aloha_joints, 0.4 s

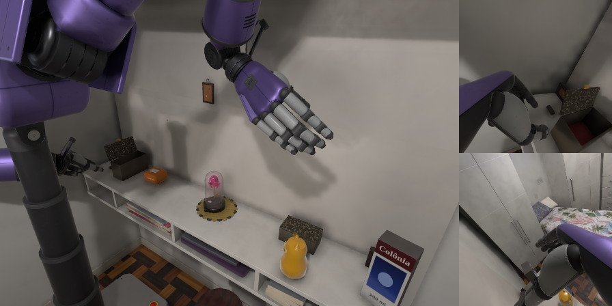R joints -24 141 2 138 79 -91 -125, 479 -748 561, 52 -64 -57, -82 -57 -12, 168, tips 26 -19 216, 37 182 218, 7 183 219, -22 184 213, -49 181 180. L joints -44 13 -23 126 -68 -63 149, 381 368 95, 77 -8 -64, -11 -99 0, 36, tips 26 -38 218, 26 -126 220, 11 -76 130, -17 -71 116, -37 -68 104. Torso joints 740. Camera -253 -969 800, 74 51 -43, 57 -82 1
[-0.766, 0.223, -0.404, 2.193, -1.192, -1.103, 2.607, 0.22, 0.026, -0.038, 0.218, 0.026, -0.126, 0.220, 0.011, -0.076, 0.130, -0.017, -0.071, 0.116, -0.037, -0.068, 0.104, -0.427, 2.461, 0.029, 2.414, 1.377, -1.592, -2.187, 1.00, 0.026, -0.019, 0.216, 0.037, 0.182, 0.218, 0.007, 0.183, 0.219, -0.022, 0.184, 0.213, -0.049, 0.181, 0.180, 0.740]

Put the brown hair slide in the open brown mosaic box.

[-0.750, 0.221, -0.403, 2.168, -1.221, -1.108, 2.604, 0.21, 0.027, -0.039, 0.218, 0.027, -0.125, 0.219, 0.011, -0.076, 0.130, -0.017, -0.071, 0.116, -0.037, -0.068, 0.104, -0.428, 2.461, 0.030, 2.413, 1.378, -1.592, -2.187, 1.00, 0.026, -0.018, 0.216, 0.037, 0.182, 0.218, 0.007, 0.183, 0.219, -0.022, 0.184, 0.213, -0.049, 0.181, 0.180, 0.740]
